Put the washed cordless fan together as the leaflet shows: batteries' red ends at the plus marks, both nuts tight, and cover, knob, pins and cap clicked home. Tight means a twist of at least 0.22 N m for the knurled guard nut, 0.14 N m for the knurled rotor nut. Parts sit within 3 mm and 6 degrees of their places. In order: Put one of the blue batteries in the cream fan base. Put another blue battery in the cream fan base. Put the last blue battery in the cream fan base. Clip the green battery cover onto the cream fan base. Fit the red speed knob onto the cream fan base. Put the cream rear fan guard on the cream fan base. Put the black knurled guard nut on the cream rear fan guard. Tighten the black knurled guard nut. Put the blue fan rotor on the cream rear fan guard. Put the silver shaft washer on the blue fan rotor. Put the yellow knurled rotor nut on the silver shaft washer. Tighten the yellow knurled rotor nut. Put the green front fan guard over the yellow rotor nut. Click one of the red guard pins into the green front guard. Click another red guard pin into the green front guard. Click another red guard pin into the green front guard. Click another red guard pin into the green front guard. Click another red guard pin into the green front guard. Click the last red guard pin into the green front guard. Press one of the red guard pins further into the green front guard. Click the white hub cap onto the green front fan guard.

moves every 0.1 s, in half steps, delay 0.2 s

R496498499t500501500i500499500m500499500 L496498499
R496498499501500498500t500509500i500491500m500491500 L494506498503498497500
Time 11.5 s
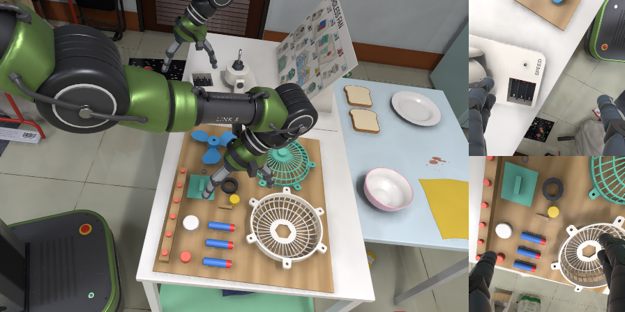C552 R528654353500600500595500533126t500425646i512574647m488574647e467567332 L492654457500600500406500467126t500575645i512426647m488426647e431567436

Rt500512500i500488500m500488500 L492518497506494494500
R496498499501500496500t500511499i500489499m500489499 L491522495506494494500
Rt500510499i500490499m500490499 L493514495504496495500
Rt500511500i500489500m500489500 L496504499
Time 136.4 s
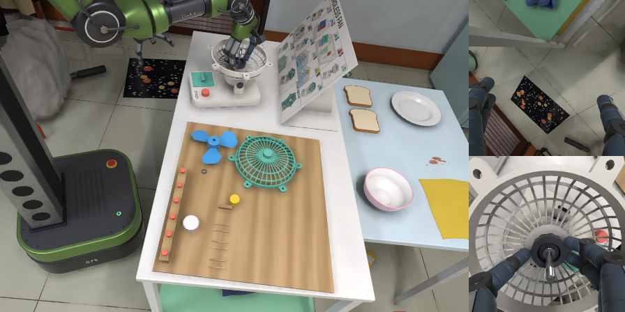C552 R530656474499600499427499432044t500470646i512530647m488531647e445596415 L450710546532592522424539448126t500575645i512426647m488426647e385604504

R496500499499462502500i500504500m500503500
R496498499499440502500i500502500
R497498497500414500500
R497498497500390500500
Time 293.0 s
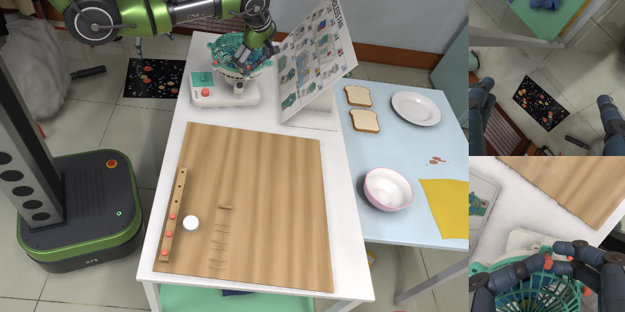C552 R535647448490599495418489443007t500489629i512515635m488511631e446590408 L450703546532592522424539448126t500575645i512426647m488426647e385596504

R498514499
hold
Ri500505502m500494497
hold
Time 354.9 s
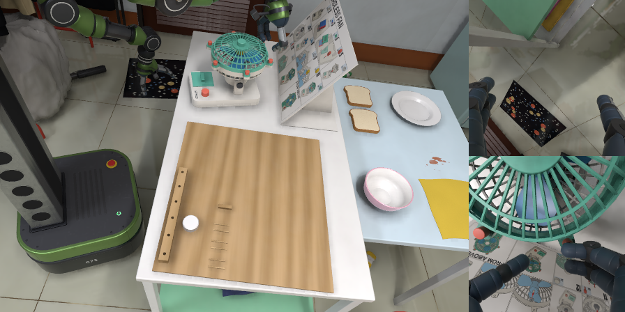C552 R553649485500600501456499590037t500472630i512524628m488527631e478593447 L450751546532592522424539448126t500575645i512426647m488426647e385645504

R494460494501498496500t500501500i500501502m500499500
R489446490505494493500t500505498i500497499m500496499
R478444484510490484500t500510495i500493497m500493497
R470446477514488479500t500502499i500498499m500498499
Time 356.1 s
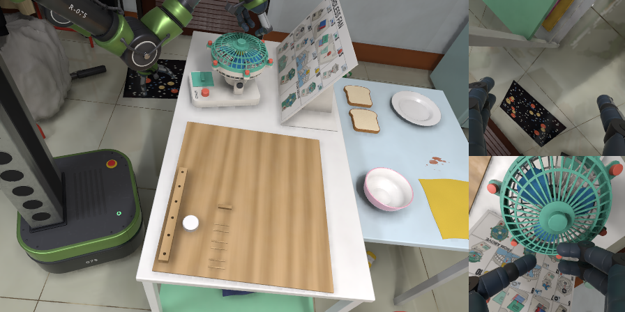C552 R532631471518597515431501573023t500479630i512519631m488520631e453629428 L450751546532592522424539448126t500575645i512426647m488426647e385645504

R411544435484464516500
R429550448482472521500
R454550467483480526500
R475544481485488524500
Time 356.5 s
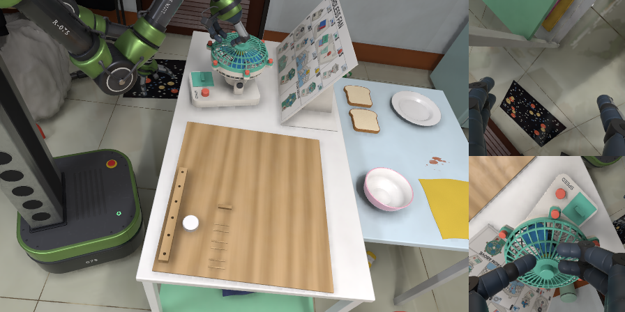C552 R515636459510599512416502554023t500479630i512519631m488520631e442637418 L450751546532592522424539448126t500575645i512426647m488426647e385645504

R488538492490494518500
R495532496494498511500
R496522499496498505500
hold
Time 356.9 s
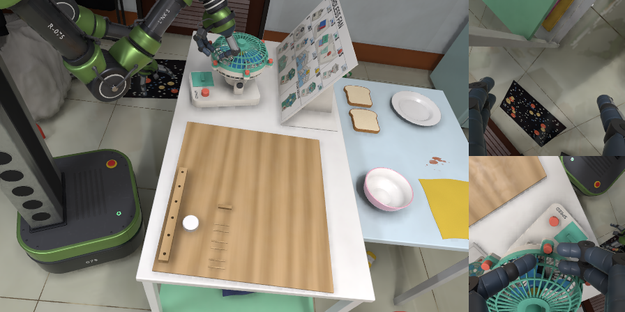C552 R510644455497600504413496548023t500479630i512519631m488520631e441638417 L450751546532592522424538448126t500575645i512426647m488426647e385645504

hold
R499500497
hold
hold
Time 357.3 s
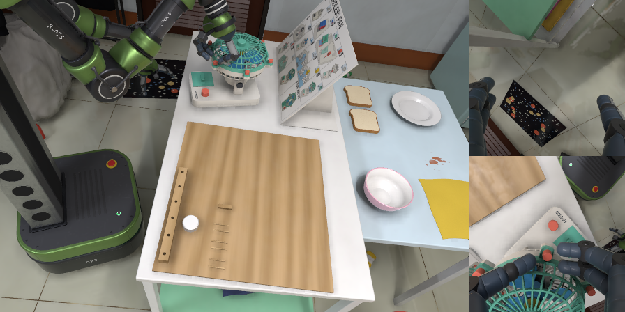C552 R510646455496600503412495548023t500479630i512519631m488520631e441638417 L450751546532592522424538448126t500575645i512426647m488426647e385645504

R498508499500502500500
R497516501
R497522501
R500520500
R500512500
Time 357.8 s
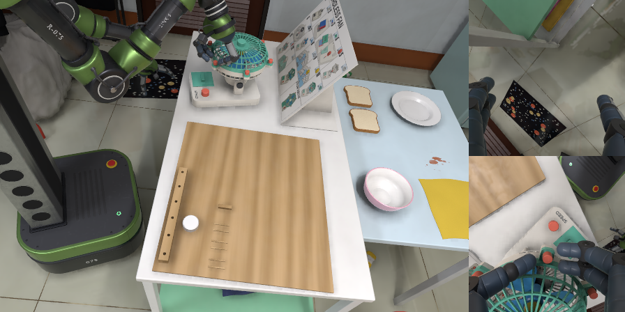C552 R510649455496600503413495548023t500479630i512519631m488520631e440638417 L450751546532592522424539448126t500575645i512426647m488426647e385645504

hold
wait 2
Rt500505500i500495500m500495500
hold
Rt500505500i500495500m500495500
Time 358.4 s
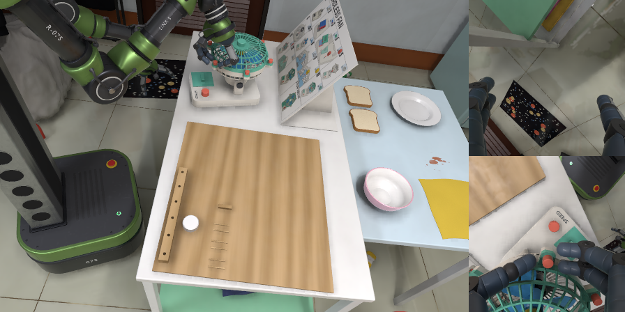C552 R510650456496600503413495548023t500480630i512519631m488520631e440639416 L450751546532592522424539448126t500575645i512426647m488426647e385645504

Rt500505500i500495500m500495500
Rt500505500i500495500m500495500
Rt500505500i500495500m500495500
Rt500505500i500495500m500499500
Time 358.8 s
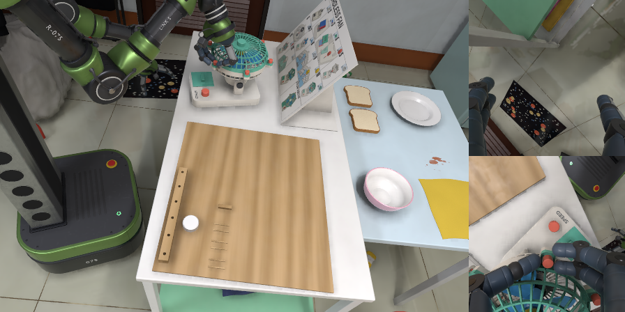C552 R510650456496600503413495548010t500486630i512513631m488513631e440639416 L450751546532592522424539448126t500575645i512426647m488426647e385645504

Rt500500499i500495500m500500499
Rt500499499i500495500
Rt500503498i500500499m500496498
Rt500506497i500500498m500495498
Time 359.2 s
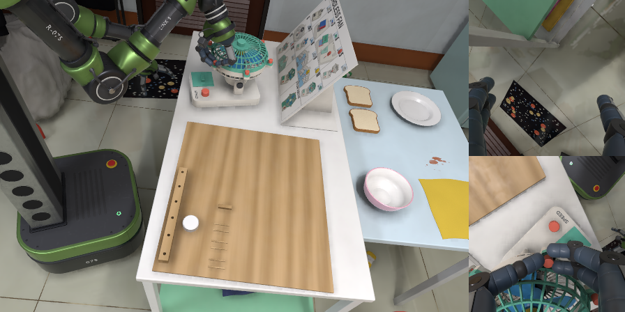C552 R510650456496600503413495548005t500488630i512507631m488513631e440639416 L450751546532592522424538448126t500575645i512426647m488426647e385645504

Rt500505499i500501499
R497502497t500503499m500496499
R497508497
R496512499m500496498
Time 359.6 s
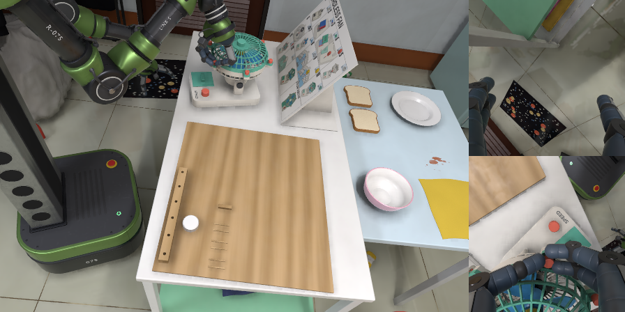C552 R510650456496600503413495548003t500490630i512507629m488513631e440639416 L450751546532592522424539448126t500575645i512426647m488426647e385645504

Rt500503499m500495498
Rt500503499i500499500
Rm500494498
Rt500504498i500499499m500493497
Ri500499499
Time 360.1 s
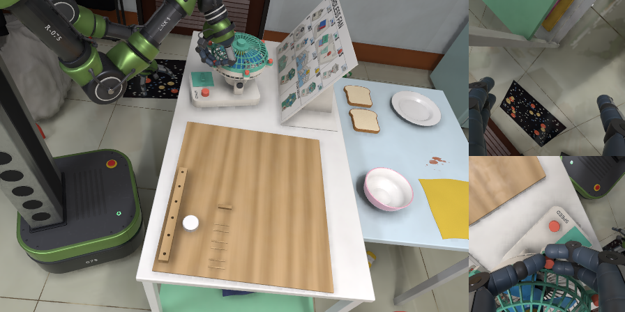C552 R510651456496600503413495548002t500490628i512506629m488513631e439639416 L450751546532592522424539448126t500575645i512426647m488426647e385645504

hold
R496508501499502502500t500504499
R495508502499506502500
R492508504500508500500
hold
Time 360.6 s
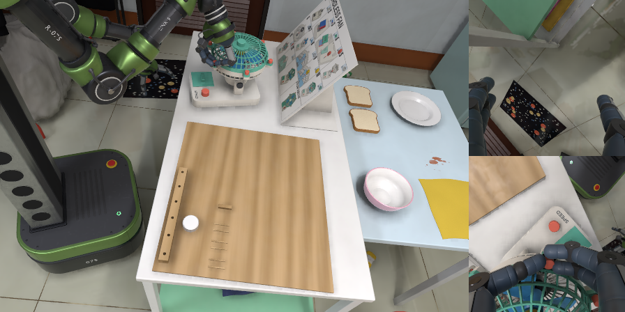C552 R510651456496600503413495549002t500490628i512505629m488513631e439639416 L450751546532592522424539448126t500575645i512426647m488426647e385645504

R492508504500504500500
hold
hold
hold
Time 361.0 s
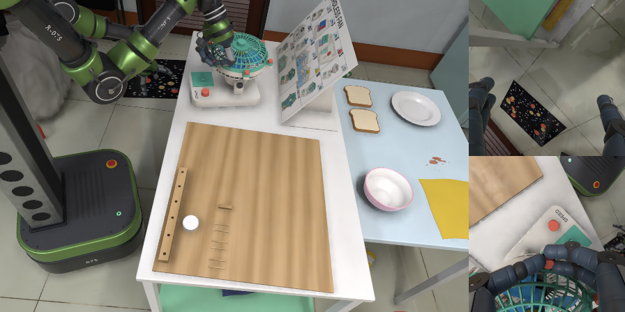C552 R510651456496600504415495552001t500490628i512505629m488512631e439639416 L450751546532592522424539448126t500575645i512426647m488426647e385645504

R492508504499502502500
R492508504499504502500
hold
R492508504
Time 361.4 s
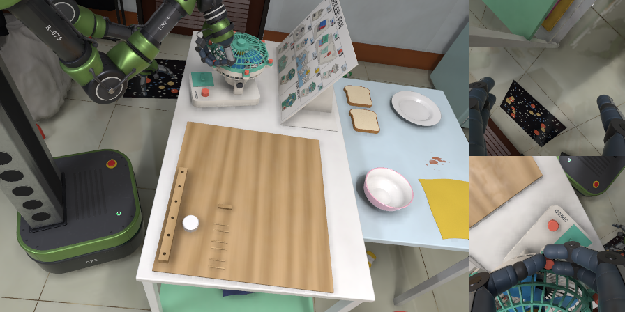C552 R509651456496600504415495553001t500490628i512505629m488512631e439639416 L450751546532592522424539448126t500575645i512426647m488426647e385645504

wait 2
Rt500502500m500496498
Rt500501500m500500501
Rt500499500i500502500m500502500
Rt500497500i500503500m500503500
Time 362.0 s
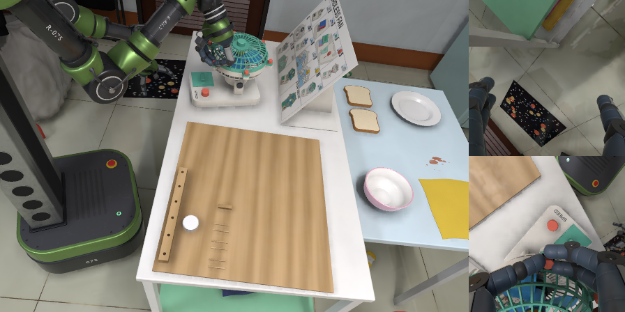C552 R509651456496600504416495554002t500490628i512505629m488512631e439639417 L450751546532592522424539448126t500575645i512426647m488426647e385645504

Rt500496500i500505500m500504499
Rt500491502i500511501m500509500
Rt500490503i500510501m500505500
Rt500489503i500508501
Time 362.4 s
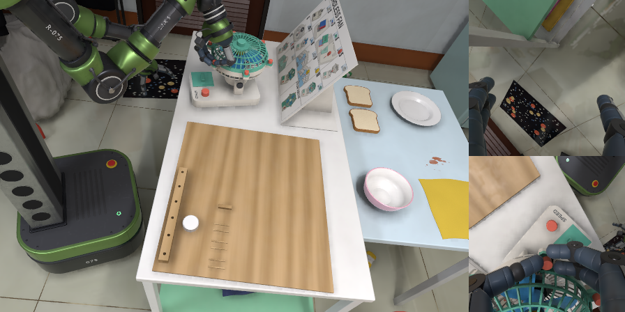C552 R509651457496600504416495554010t500486626i512511629m488517630e439639417 L450751546532592522424539448126t500575645i512426647m488426647e385645504

Rt500490504i500504501
Rt500496502
R498494499t500502501i500501501
R496482499
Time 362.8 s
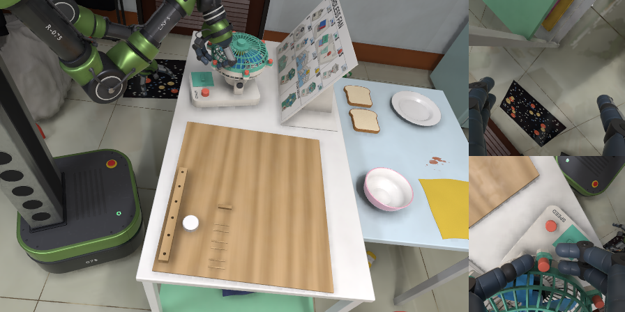C552 R509652457496600504416494554026t500476630i512518630m488520631e439639416 L450751546532592522424538448126t500575645i512426647m488426647e385645504

R498472499t500503499
R498466499
R499472497
R499482497
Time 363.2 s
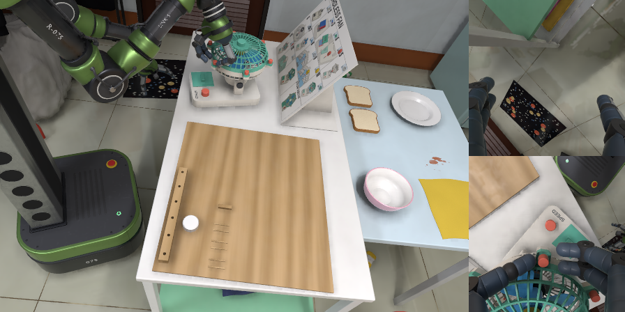C552 R509648457496600504416495554023t500479629i512519631m488520631e440638418 L450751546532592522424539448126t500575645i512426647m488426647e385645504

hold
hold
hold
R498488495502502494500t500496500i500505500m500504500
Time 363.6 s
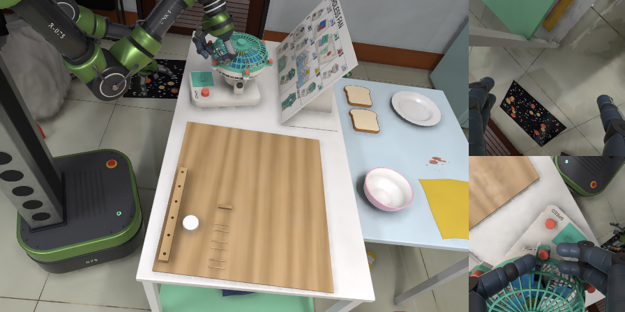C552 R509646457496600504416494554023t500479629i512519631m488520631e441638418 L450751546532592522424539448126t500575645i512426647m488426647e385645504

R497478490505502491500t500488500i500513500m500512500
R496472482510504484500t500488500m500512500
R495472471514504479500
R493476453511508481500t500497500
R493480434510512484500
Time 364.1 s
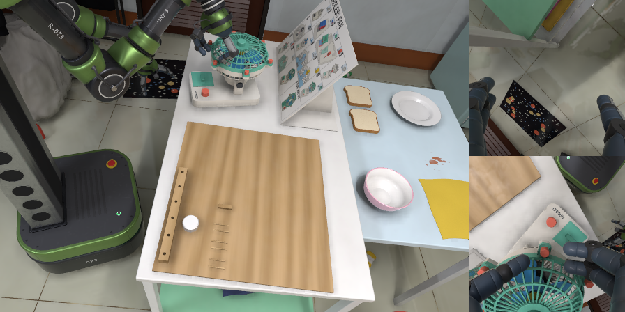C552 R509643455502600507416498555044t500469629i512530631m488530631e439639416 L450751546532592522424538448126t500575645i512426647m488426647e385645504

R494488409506518489500
R493498387503524492500
R490510371501528496500
R490518365501532498500
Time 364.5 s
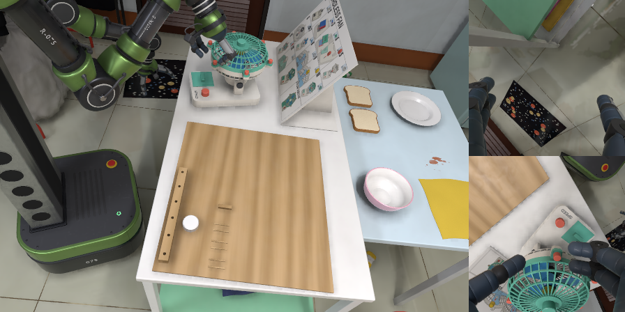C552 R508640444512599512421502561048t500467629i512532631m488532631e433642408 L450751546532592522424538448126t500575645i512426647m488426647e385645504

R490528365500534500500
R491534368497538501500
R491540370496538505500
R492544370497540508500
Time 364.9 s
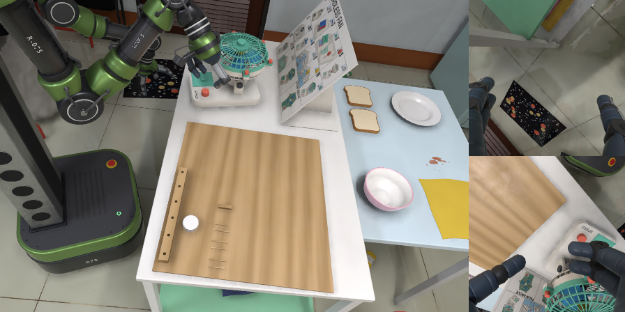C552 R506643421515598511434502575048t500467629i512532631m488532631e426644400 L450751546532592522424539448126t500575645i512426647m488426647e385645504

R492546370497540509500
R492548372499542510500
R492550372498542512500
R492552372498540512500
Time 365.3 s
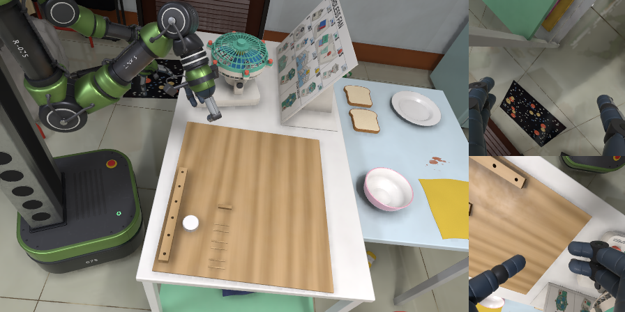C552 R505651399512599506453500588048t500467629i512532631m488532631e421645395 L450751546532592522424539448126t500575645i512426647m488426647e385645504

R494552373498538512500
R493552375500536511500
R493552375500536511500
R493552375500534511500
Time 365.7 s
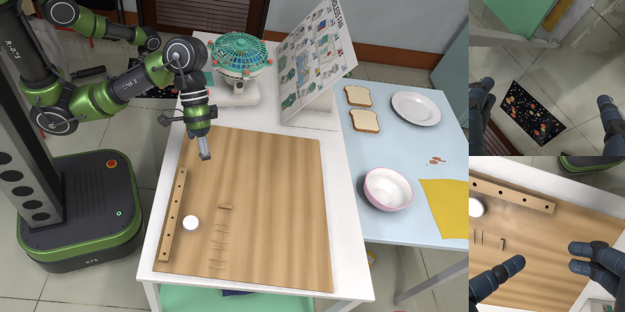C552 R504660377506600504475497597048t500467629i512532631m488532631e420645393 L450751546532592522424539448126t500575645i512426647m488426647e385645504

R494550379499530508500
R495548388500524506500
R496546408501518504500
R495544428499512502500
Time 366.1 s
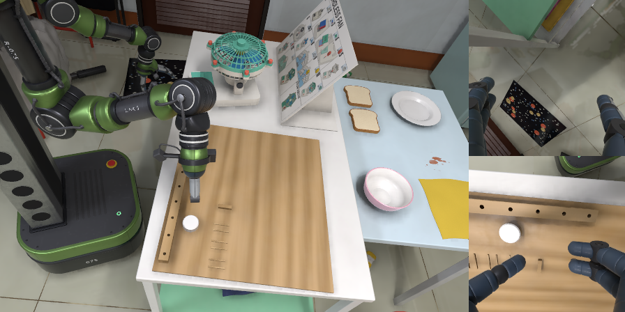C552 R502669356501600505494495600048t500467629i512532631m488532631e423645390 L450751546532592522424539448126t500575645i512426647m488426647e385645504

R496538456498508499500
R497532478498504499500
R498522493
hold
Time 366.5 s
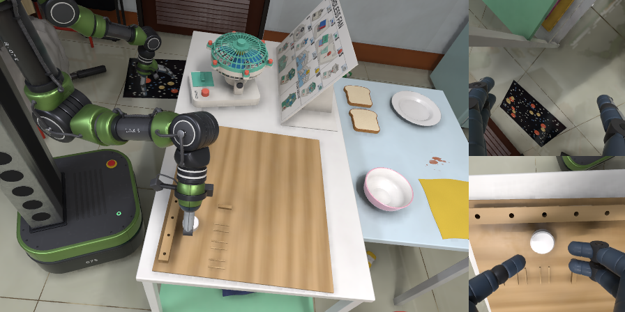C552 R502676344500600506501494600048t500467629i512532631m488532631e424645389 L450751546532592522424539448126t500575645i512426647m488426647e385645504

hold
hold
hold
hold
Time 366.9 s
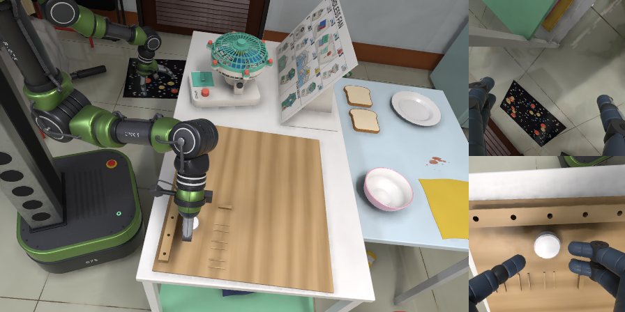C552 R502679344500600505502495600048t500467629i512532631m488532631e424645389 L450751546532592522424539448126t500575645i512426647m488426647e385645504

hold
R497498501
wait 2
R499510502
R499522502
R499532502
R499536502
R499534502
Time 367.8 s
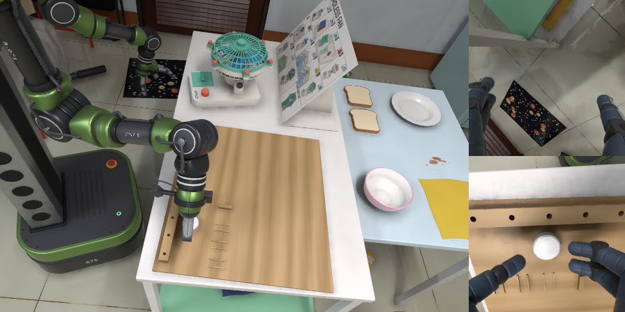C552 R502681344500600505502495600048t500467629i512532631m488532631e424645389 L450751546532592522424539448126t500575645i512426647m488426647e385645504

R497530501
R497520501
hold
hold
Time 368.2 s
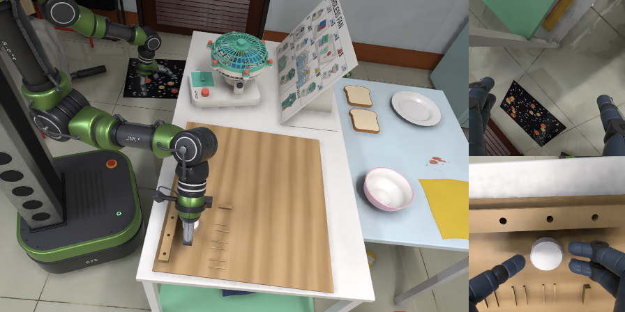C552 R502687345500600505502495600048t500467629i512532631m488532631e422645389 L450751546532592522424539448126t500575645i512426647m488426647e385645504

hold
R498498499t500504500i500496500m500496500
Rt500505500
Rt500505498i500496499m500496499
Rt500503500i500497500m500497500
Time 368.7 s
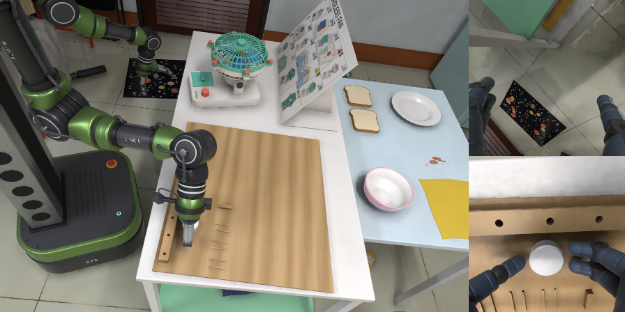C552 R502687345500600505502495600044t500469629i512530631m488531631e422645390 L450751546532592522424539448126t500575645i512426647m488426647e385645504

Rt500504501i500495500m500495500
Rt500504501i500495500
Rt500504500i500496500m500495500
Rt500506497i500496498m500496498
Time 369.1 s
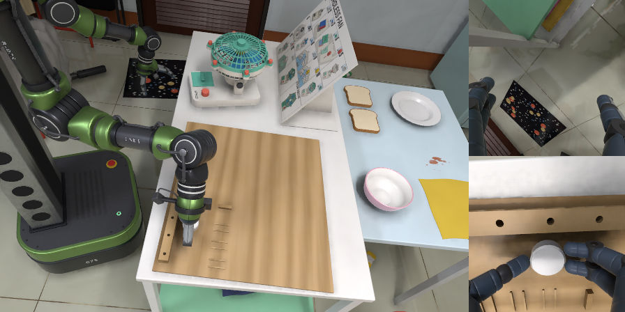C552 R502687345500600505502495600035t500474629i512526631m488526631e422645390 L450751546532592522424539448126t500575645i512426647m488426647e385645504

Rt500512493i500492496m500492496
Rt500514492i500491495m500490495
R497496501t500511494i500492496m500491496
R500482506500498500500t500511495i500490496m500489496
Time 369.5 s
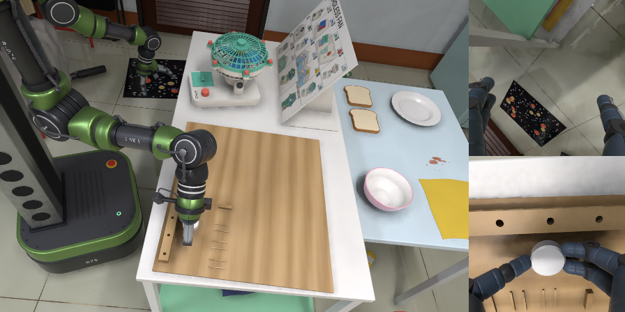C552 R502687345500600505502495600031t500476628i512524630m488525630e422645390 L450751546532592522424539448126t500575645i512426647m488426647e385645504

R501466515500496500500i500490497
R506450536501492498500
R510442561501486498500
R516436588501480498500
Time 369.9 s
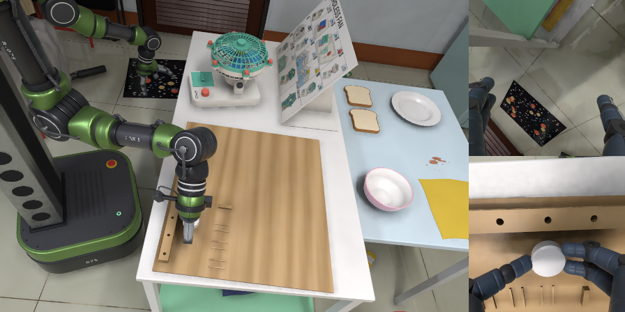C552 R502684346500600505500495600031t500477628i512524630m488525630e423645390 L450751546532592522424539448126t500575645i512426647m488426647e385645504

R518434606501476498500t500510496m500490496
R519432615501472498500i500491496
R520434617501468496500
R522434620499466496500t500510496
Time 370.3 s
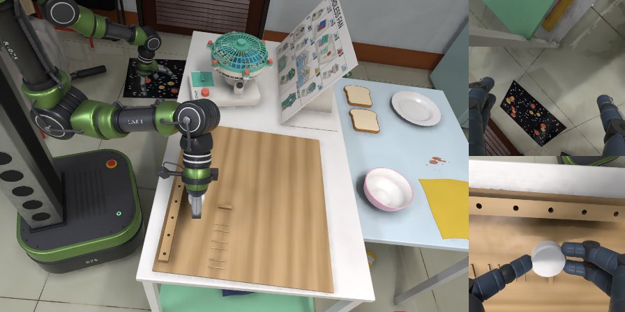C552 R505673361501600505489495599031t500477628i512524630m488525630e423645392 L450751546532592522424539448126t500575645i512426647m488426647e385645504

R522434620500464494500
R522434620500462494500
R520436619503462492500
R522436620503460492500
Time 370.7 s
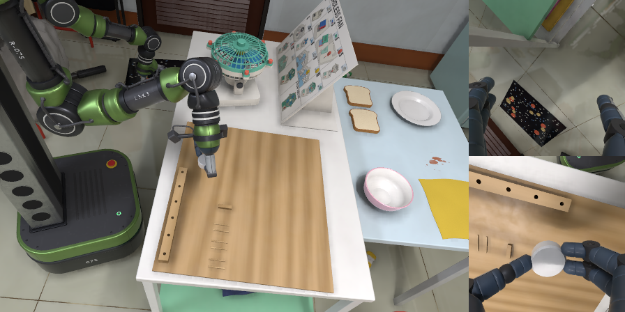C552 R509662381503600504469497595031t500476628i512524630m488525630e426645394 L450751546532592522424539448126t500575645i512426647m488426647e385645504

R521438622502460494500
R523436622502458494500
R521438622501458496500
R521440622501458496500
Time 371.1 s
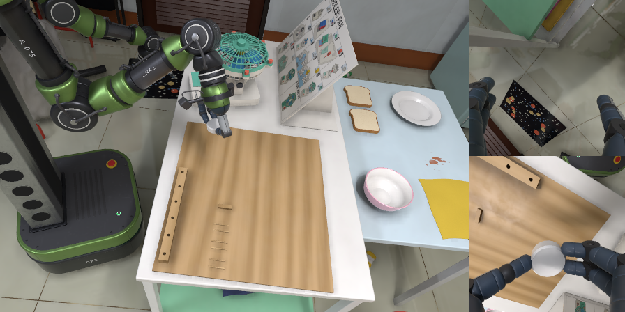C552 R514652402506600505448499585031t500476628i512524630m488525630e432643399 L450751546532592522424539448126t500575645i512426647m488426647e385645504

R523442622501460498500
R522444624500460500500t500509497
R522446624500462500500
R524452625500464500500
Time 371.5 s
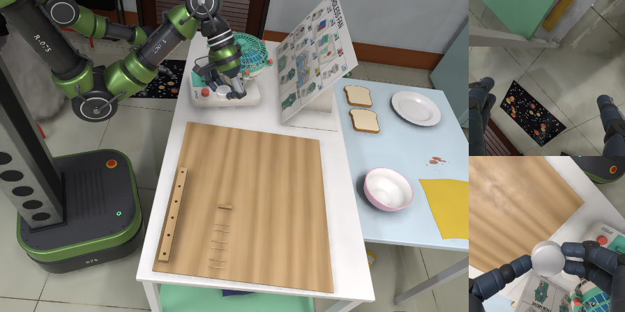C552 R518642423506600506428500570031t500476628i512524630m488525630e442640407 L450751546532592522424539448126t500575645i512426647m488426647e385645504

R523456627502466501500
R525462629499466504500
R525468629497470508500
R523478622495472509500
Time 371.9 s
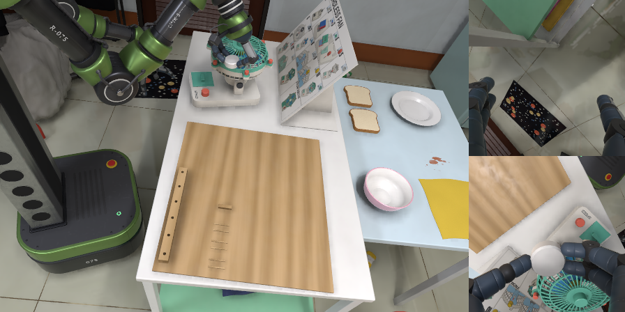C552 R522634445504600507415500553031t500476628i512524630m488525630e451634418 L450751546532592522424539448126t500575645i512426647m488426647e385645504

R520490613495478509500
R516506593497482508500
R511518572498488506500
R506526542
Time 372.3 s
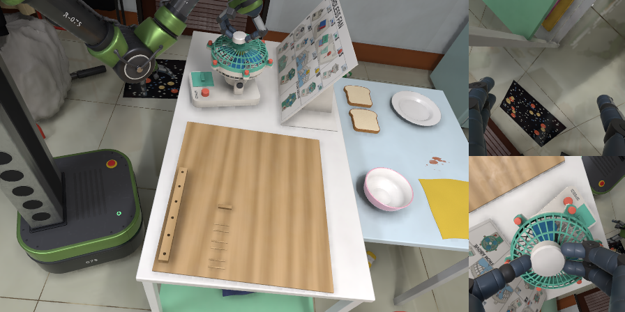C552 R527631466497600503408496539031t500476629i512524630m488525630e458625430 L450751546532592522424538448126t500575645i512426647m488426647e385645504

R503528520
R501520504m500491497
hold
R498502499
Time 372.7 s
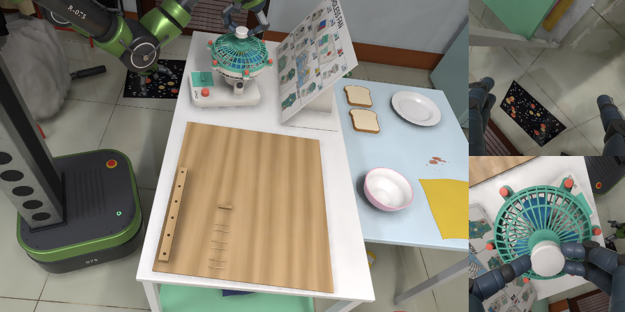C552 R528635473495600502407495535031t500476629i512524630m488525630e458624432 L450751546532592522424539448126t500575645i512426647m488426647e385645504

hold
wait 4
R499498496
hold
hold
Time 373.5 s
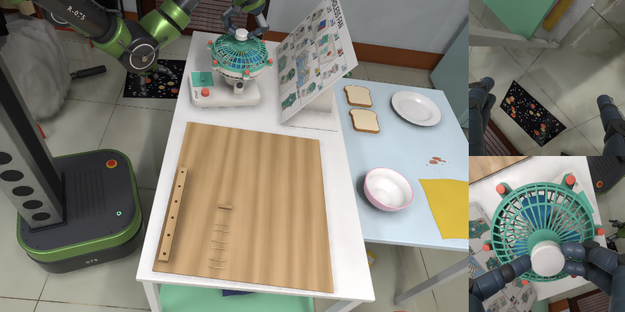C552 R528636474495600503407495535031t500476629i512524630m488525630e458625431 L450751546532592522424539448126t500575645i512426647m488426647e385645504

hold
R499506496499498502500
R501512496
R501512496501500503500
R501508498
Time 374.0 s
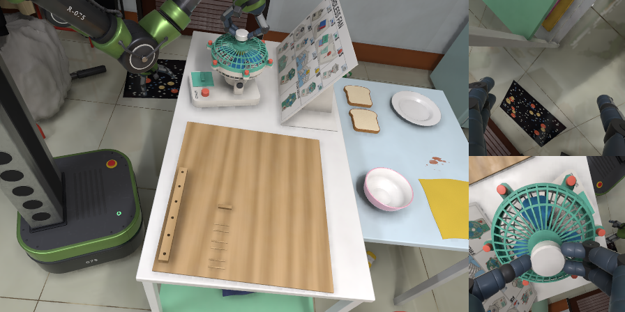C552 R528637473495600502406494535031t500476629i512524630m488525630e458625431 L450751546532592522424539448126t500575645i512426647m488426647e385645504

hold
R499500497500500500500
hold
hold
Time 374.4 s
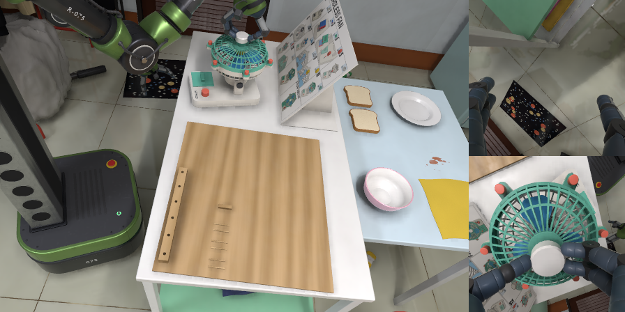C552 R529638473494600503407493535031t500476629i512524630m488525630e458625431 L450751546532592522424539448126t500575645i512426647m488426647e385645504

R500504500499500502500
R500510500
R500516500497500501500
R498516499
R498518499
R499518497
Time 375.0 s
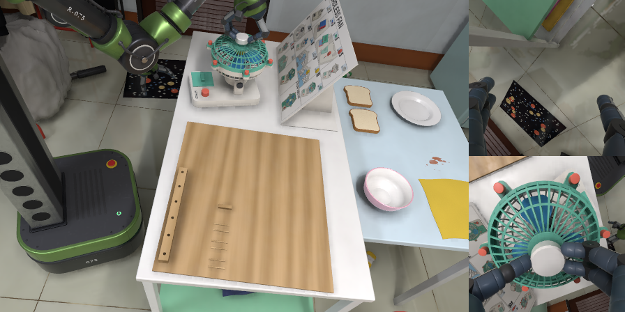C552 R529640473493600502407493535031t500476629i512524630m488525630e457625431 L450751546532592522424538448126t500575645i512426647m488426647e385645504

R499518497
R499518497
R499522497
R499526497
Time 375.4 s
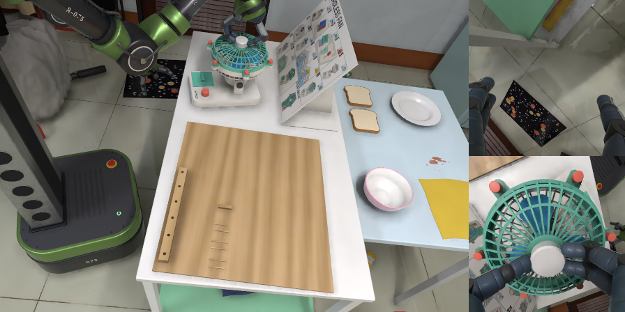C552 R529642473493600501407493535031t500476628i512524630m488525630e457626430 L450751546532592522424539448126t500575645i512426647m488426647e385645504

R499526497
Rt500511495
Rt500511495i500490497m500489496
R496522499t500512495i500489497
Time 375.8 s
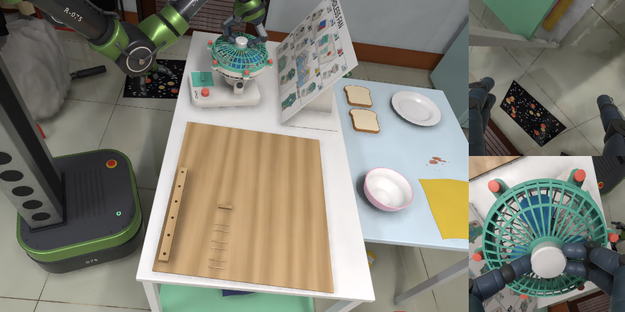C552 R529643473494600502407494535031t500477627i512525629m488525630e457626430 L449751546532592522424539448126t500575645i512426647m488426647e385645504

R496514499t500512495i500488496m500487496
R496506499499500502500t500513495i500487496
R496498499
R496492499
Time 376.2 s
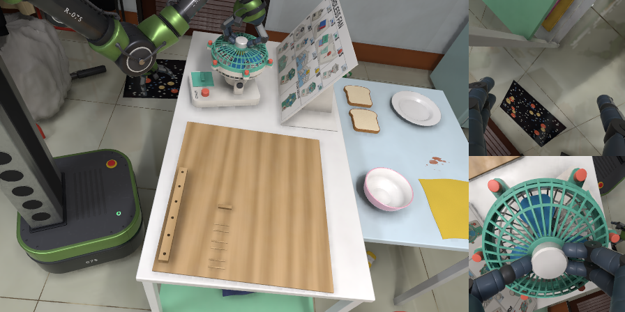C552 R529643473494600502407493535031t500478626i512525629m488526630e457626430 L450751546532592522424539448126t500575645i512426647m488426647e385645504

R496490499
R496488499
R496488499
Rt500511495i500489495m500489495
